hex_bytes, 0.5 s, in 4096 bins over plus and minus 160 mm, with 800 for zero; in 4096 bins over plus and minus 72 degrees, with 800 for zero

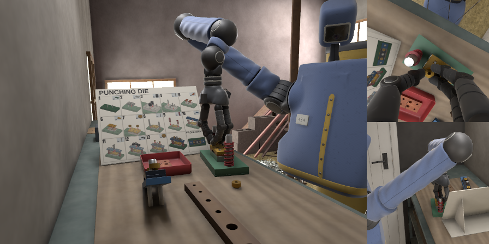R 97 187 835, 1 100 -1, 62 -1 -78, 8, tips 0 -17 176, 15 15 177, -15 13 177. Camera 281, 0 15 99, 100 3 0

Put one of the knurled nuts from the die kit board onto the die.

8077FD7FA7FA7FD7BDE1480069E88880092A85D800908852
